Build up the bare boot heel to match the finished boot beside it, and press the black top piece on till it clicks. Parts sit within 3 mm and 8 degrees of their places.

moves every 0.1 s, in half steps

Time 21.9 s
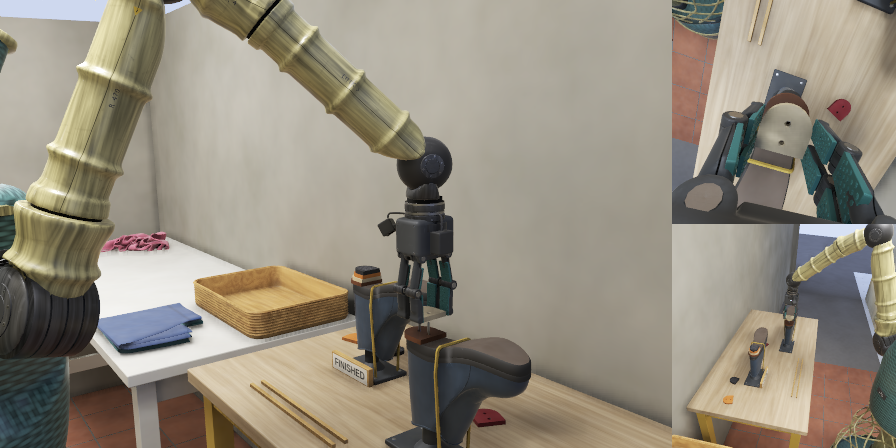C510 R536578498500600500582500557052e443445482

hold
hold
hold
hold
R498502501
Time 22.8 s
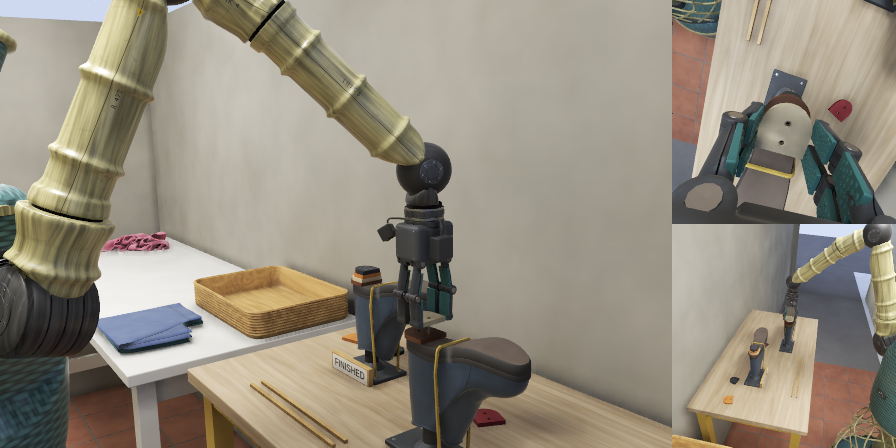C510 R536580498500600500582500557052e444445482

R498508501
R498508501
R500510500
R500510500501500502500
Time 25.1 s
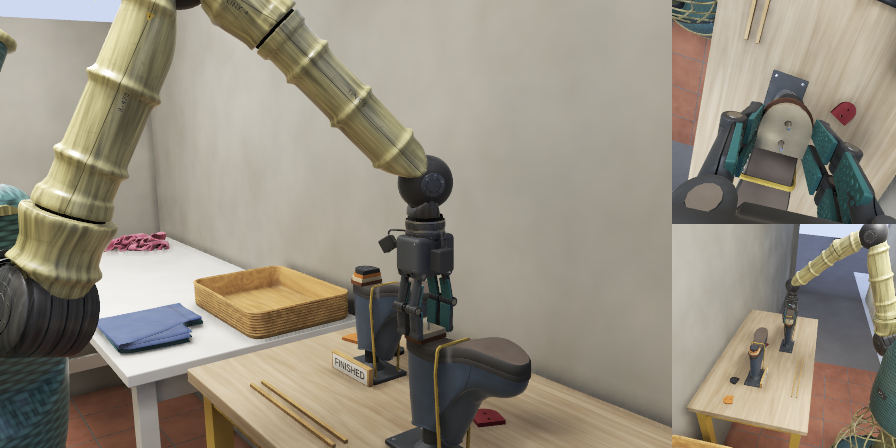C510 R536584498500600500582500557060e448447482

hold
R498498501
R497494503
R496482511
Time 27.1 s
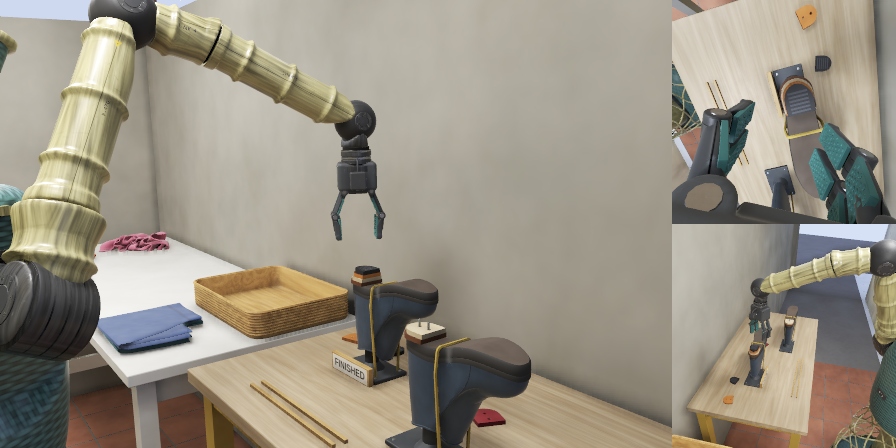C510 R512561581500600500600500502071e412455535

R474516614502522499500e526516519
R478528613503522501500e535522524
R481544609503524501500e542530530
R488562602502524499500e540538541
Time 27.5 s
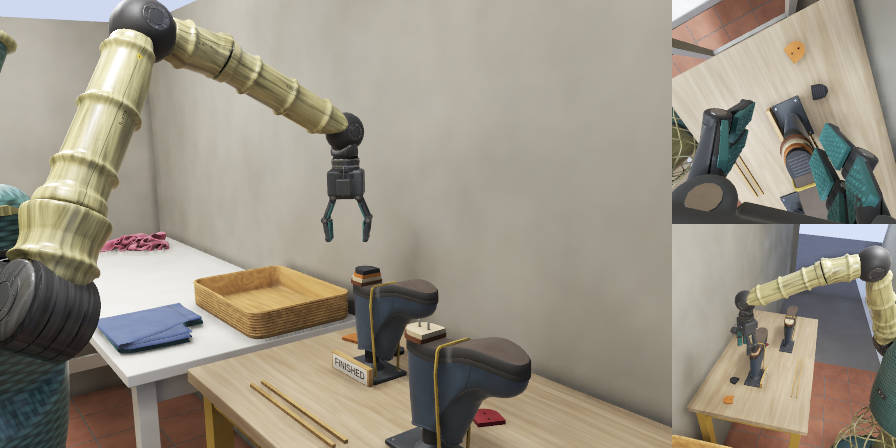C510 R507569608500600500598500483071e418461541

R494576590502524499500e548544544
R502592574503524501500e549550546
R508604558503524501500e541558552
R511610545502524499500
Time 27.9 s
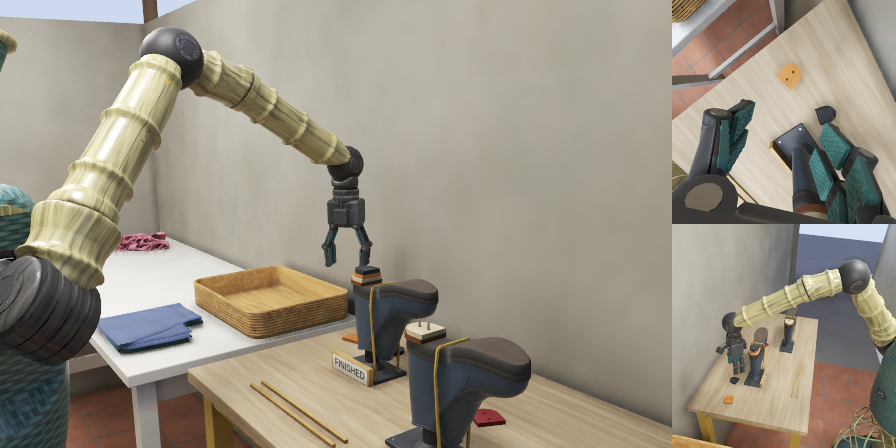C510 R507589623499600500594500465071e427472552

R514612537501524497500
R515614533502524499500
R516616530502524499500e547566538
R515610528502524499500e547564532
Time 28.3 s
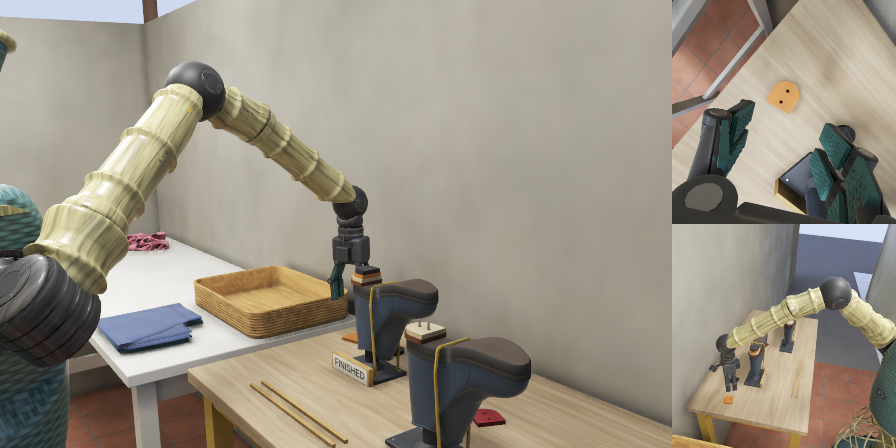C510 R510614631499600500586500449071e435487563

R512600523502524499500
R509580516501524497500
R509562509501522497500
R507542506502518499500
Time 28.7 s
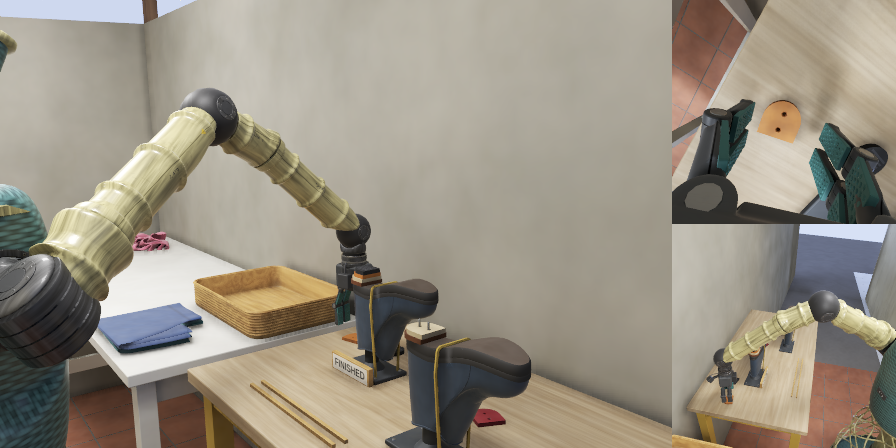C510 R511629634500600500577500436071e440499570

R503528501502512499500
hold
R499502498500502500500
hold
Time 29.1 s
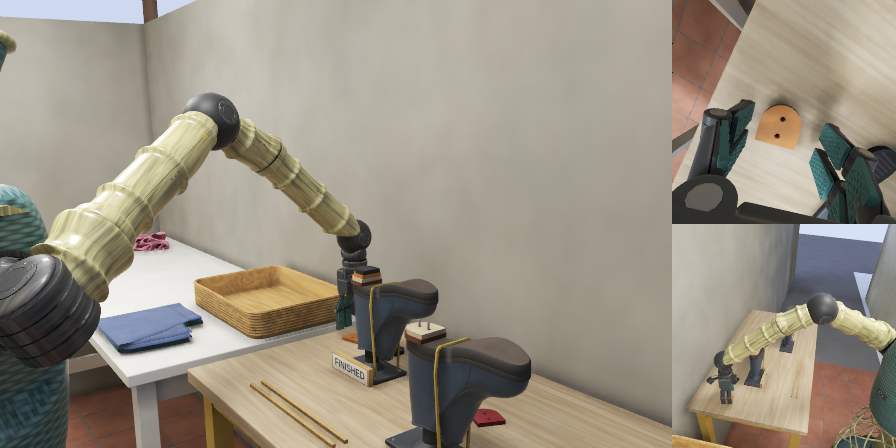C510 R512632634500600500573500432071e440501571

hold
hold
R498502501
R495512502
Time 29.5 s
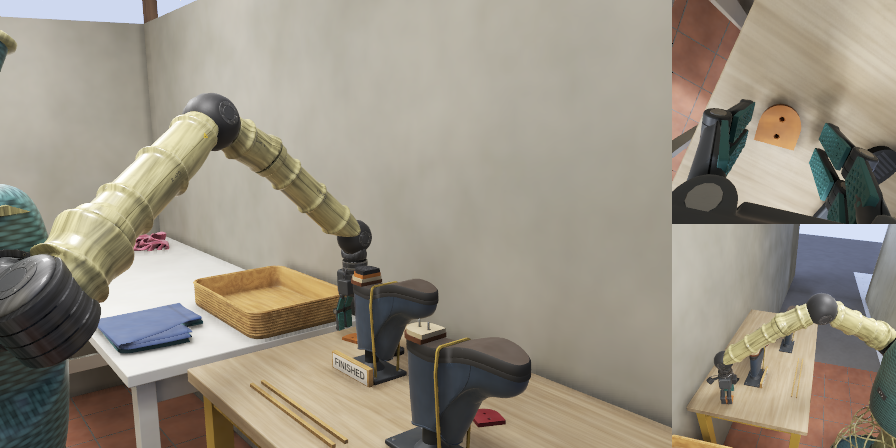C510 R512633634500600500573500432071e440502571

R493522503499502498500
R493520503
R496512502500500500500
R500506500
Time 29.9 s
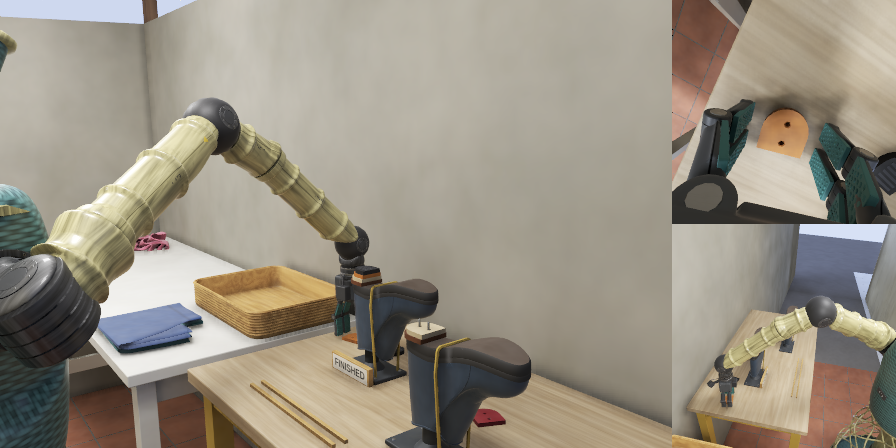C510 R510637635500600500573500431071e440504572

hold
hold
R497500499500500500468
hold
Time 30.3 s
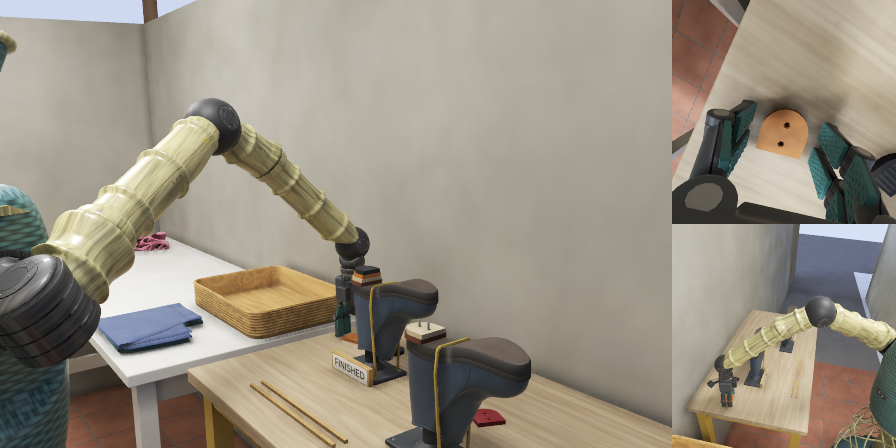C510 R511637635500600500573500432060e440504572

hold
hold
hold
hold
R498478501
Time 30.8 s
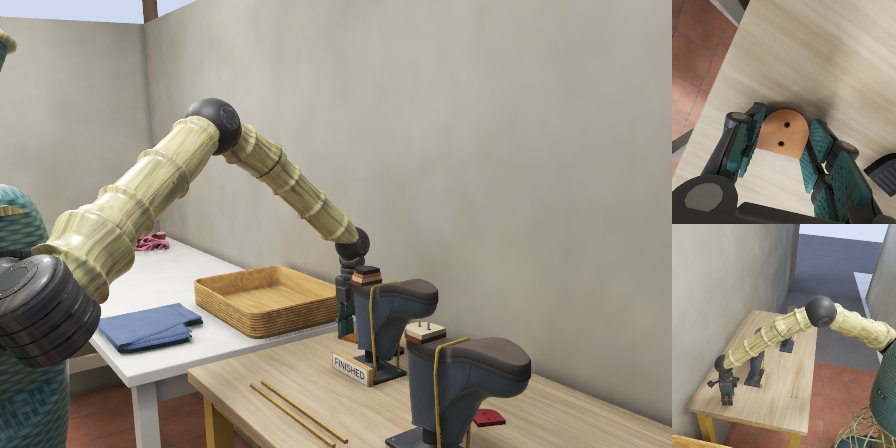C510 R511637635500600500573500431048e440504572

R497454499
R493426499500494500500
R486410498500488500500e493440464
R483392497500482500500e491428454
